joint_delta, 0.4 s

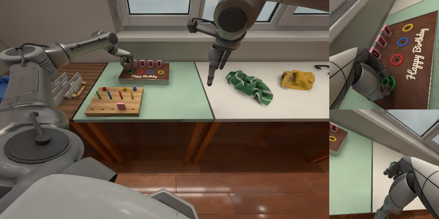R joints 106 37 -68 98 -105 93 -98, 560 54 247, 0 0 -100, 100 0 0, 104, tips 9 -10 133, 25 112 135, 7 113 135, -11 113 131. L joints 57 80 -57 74 104 -52 -19, 704 583 61, 0 0 -100, -93 36 0, 16, tips 16 -33 134, 26 -65 135, 7 -66 135, -12 -47 60. Torso joints 568. Base. Camera 127 37 485, 60 29 -74, 43 -90 0

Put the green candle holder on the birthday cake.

L500498500498499500500503t500502500i500498500m500498500r500501500 B500500500
